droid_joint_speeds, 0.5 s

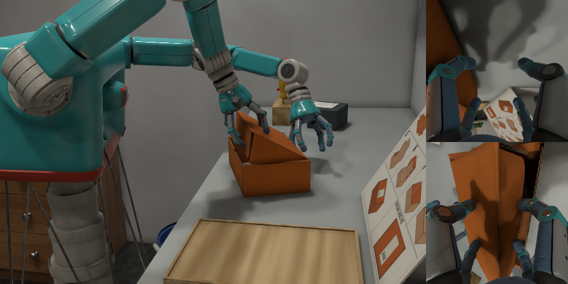R joints 132 26 -118 105 -87 46 145, 470 -18 129, 41 1 -91, -68 67 -30, 79, tips 0 -47 123, 47 0 123, 0 46 124, -47 0 123. L joints 88 27 -80 51 111 -55 -97, 638 30 66, 15 -49 -86, 68 68 -27, 80, tips 0 47 123, 47 0 123, 0 -47 123, -46 0 123. Torso joints 310. Base. Camera 354 -1105 447, 2 96 -30, 100 -3 -4

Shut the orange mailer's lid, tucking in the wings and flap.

[-0.20, 0.07, 0.16, -0.20, 0.50, 0.17, -0.58, 0.40, 0.000, 0.000, 0.000, 0.000, 0.000, 0.000, 0.000, 0.001, -0.002, 0.000, 0.000, 0.000, 0.00, 0.00, 0.00, -0.01, 0.00, 0.00, 0.00, 0.37, 0.000, 0.000, 0.000, 0.000, 0.000, 0.000, 0.000, 0.000, 0.000, 0.000, 0.000, 0.000, 0.000, 0.000, 0.000, 0.000]
